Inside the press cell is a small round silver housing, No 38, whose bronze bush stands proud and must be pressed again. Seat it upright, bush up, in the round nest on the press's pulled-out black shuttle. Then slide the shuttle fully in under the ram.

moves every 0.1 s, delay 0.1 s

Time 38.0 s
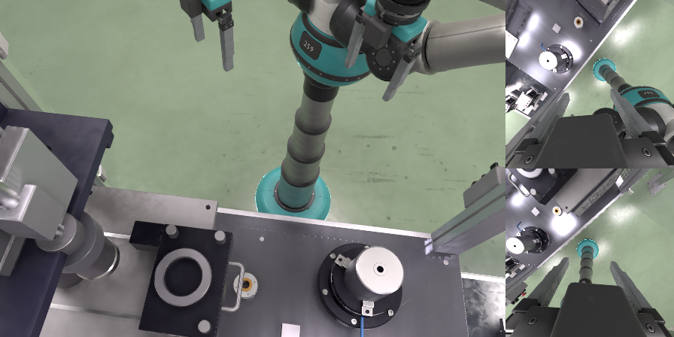C563 R482632376500600501438500578080e463603433 L551630359501600499438501579080e613594354

hold
L499504498
L496509496501500501500
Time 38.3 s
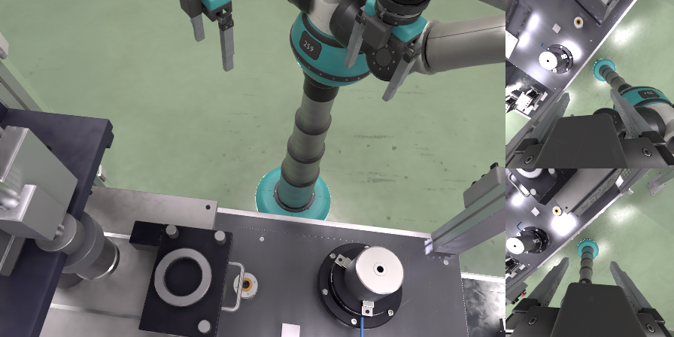C563 R482632376500600501438500578080e463603433 L551630359501600499438501579080e613594354

L492518492502501502500
L489527487502501503500
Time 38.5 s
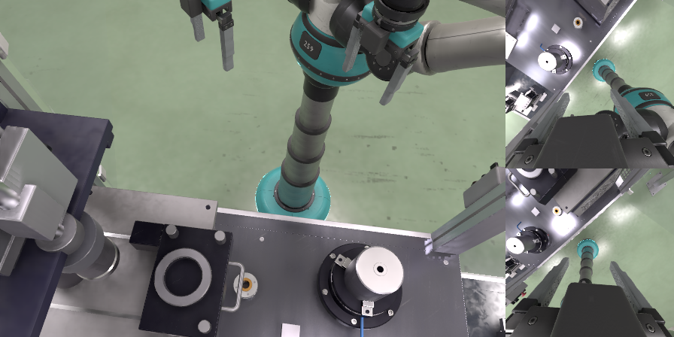C563 R483632376500600501438500578080e463603433 L549633358500600500438499579080e613594353

L486535482503500504500
L483541479503500505500
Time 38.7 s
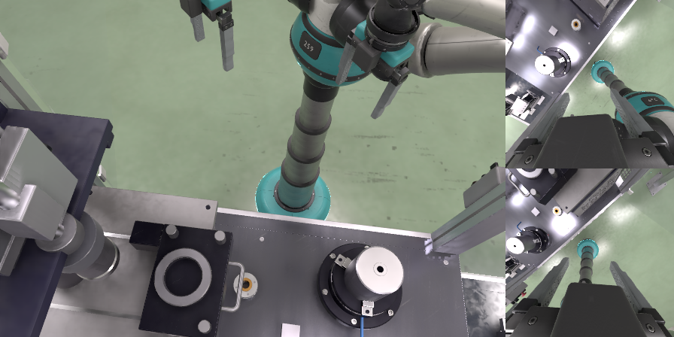C563 R482632376500600501438500578080e463603433 L547639355497600502439497579080e613597349

L482544478502500505500
L483544477502499506500
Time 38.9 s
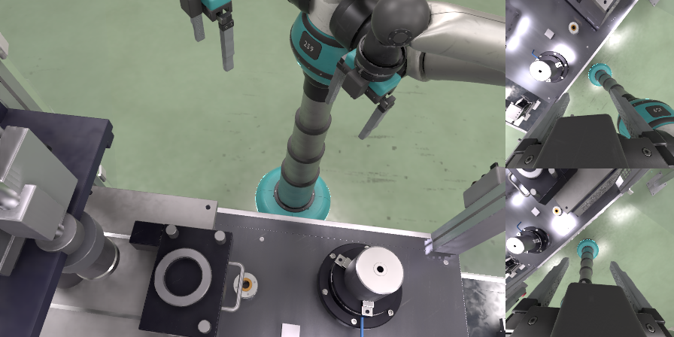C563 R483632376500600501438500578080e463603433 L543649350494600505440492579080e613602344

L484545477501499506500e501529481
L484545476500498507500e501531483
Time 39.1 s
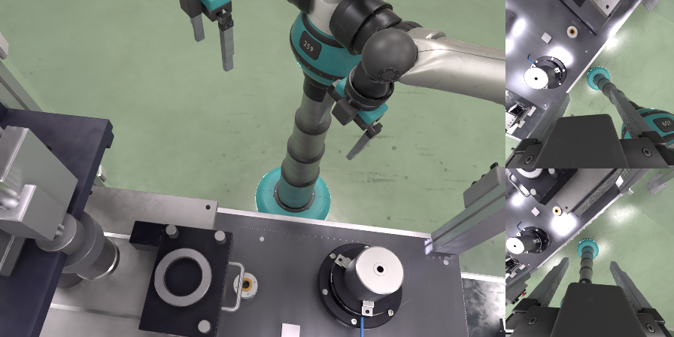C563 R482632376500600501438500578080e463603433 L539659345489599507440488579080e612609339

L485546475499497507500e502535484
L486546475498497507500e503540485
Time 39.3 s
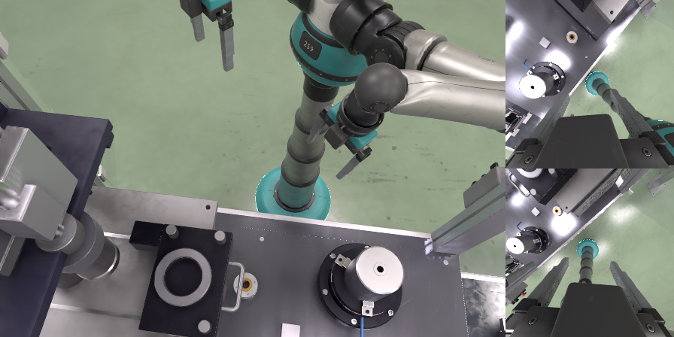C563 R483632376500600501438500578080e463603433 L536668340484598507439485578080e612615335

L488544476497496507500e503543488
L489540478497496507500e505539493
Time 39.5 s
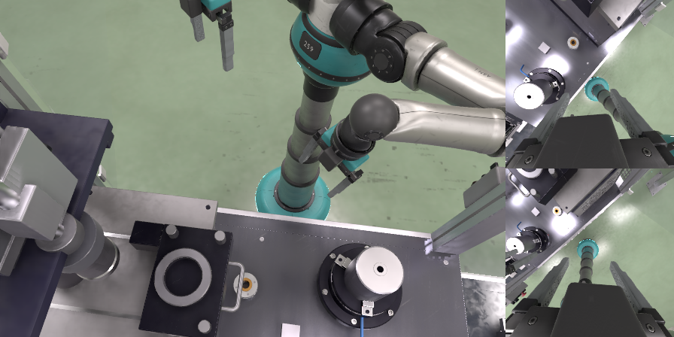C563 R482632376500600501438500578080e463603433 L533679335479598505439482577080e613624332

L489538478496496507500e504518499
L489541476494496507500e504501502
